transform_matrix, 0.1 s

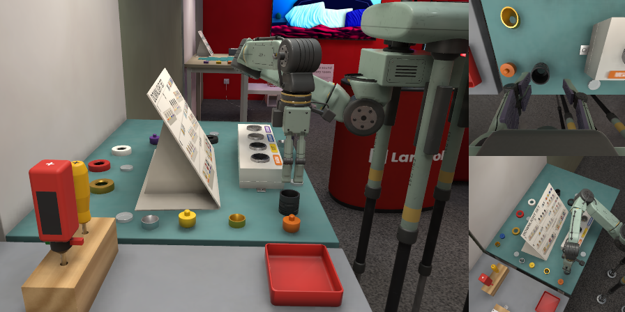R 473 283 99, 0 0 -100, 0 -100 0, 59. Base. Camera 607 1075 413, -1 -94 -34, -100 0 3
matrix: 1.000 0.000 0.000 0.473 0.000 -1.000 -0.001 0.283 0.000 0.001 -1.000 0.099; gripper: 0.059
base: 0.000 0.000 0.000

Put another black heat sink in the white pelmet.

matrix: 1.000 0.000 0.000 0.472 0.000 -1.000 -0.001 0.293 0.000 0.001 -1.000 0.081
